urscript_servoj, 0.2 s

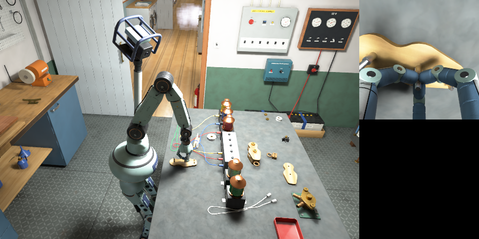R joints 1 17 142 0 16 7, 297 -4 37, 0 0 -100, 99 -14 0, 2, tips 0 -10 132, 7 4 132, -8 5 132. Torso joints 309. Base. Camera 352 -1206 1196, -7 82 -57, 100 9 1
servoj([0.0124, 0.2959, 2.4705, 0.0019, 0.2849, 0.1265])
rq_move(251)
set_thumb([0.000, -0.010, 0.132])
set_index([0.007, 0.004, 0.132])
set_middle([-0.008, 0.005, 0.132])
set_torso([0.309])
set_base([0.000, 0.000, 0.0000])

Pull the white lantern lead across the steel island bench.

servoj([0.0246, 0.2918, 2.4750, -0.0001, 0.2853, 0.1219])
rq_move(255)
set_thumb([0.000, -0.005, 0.128])
set_index([-0.001, 0.000, 0.126])
set_middle([0.000, 0.000, 0.126])
set_base([0.000, 0.000, -0.0006])
